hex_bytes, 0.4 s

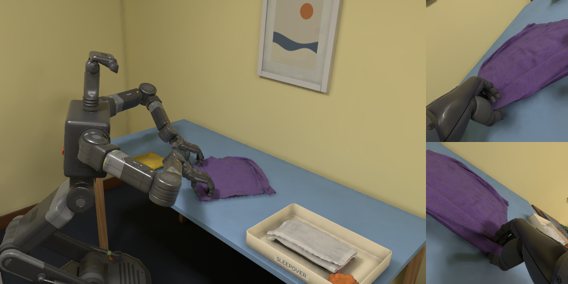R -11 923 1562, 17 99 3, 97 -17 19, 26, tips 15 25 124, 21 66 125, 4 65 125, -12 65 121, -28 67 109. L -60 922 1833, 17 99 3, -97 17 -19, 22, tips 15 -28 125, 21 -66 125, 4 -64 125, -12 -65 122, -28 -66 109. Base. Camera 1721, 1 40 92, 100 -3 0

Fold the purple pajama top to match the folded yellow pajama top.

80083880F800800800DA780182B8018007B88018007B58028007AB8017FE7BE8017FD7C7816800800800E998027A780180083C8017FE84E8018008648017FE83C800800800800
